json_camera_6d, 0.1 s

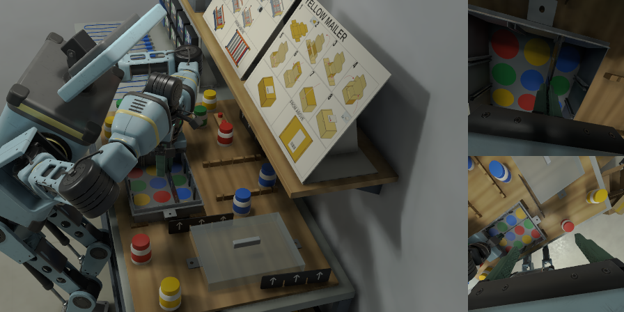R -183 3 1430, -8 78 62, -5 62 -78, 110. L -215 39 1765, -8 78 62, 95 -12 28, 2. Base. Camera 1208, 8 -78 -62
{"right": {"position": [-0.183, 0.003, 1.430], "rotation": [0.996, 0.089, 0.011, -0.046, 0.618, -0.785], "gripper": 0.110}, "left": {"position": [-0.215, 0.039, 1.765], "rotation": [-0.291, -0.612, 0.735, 0.953, -0.123, 0.275], "gripper": 0.002}, "base": [0.000, 0.000, 0.000]}

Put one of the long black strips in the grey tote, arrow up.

{"right": {"position": [-0.183, 0.003, 1.429], "rotation": [0.996, 0.089, 0.011, -0.047, 0.618, -0.785], "gripper": 0.110}, "left": {"position": [-0.216, 0.049, 1.773], "rotation": [-0.292, -0.607, 0.739, 0.954, -0.126, 0.273], "gripper": 0.000}, "base": [0.000, 0.000, 0.000]}
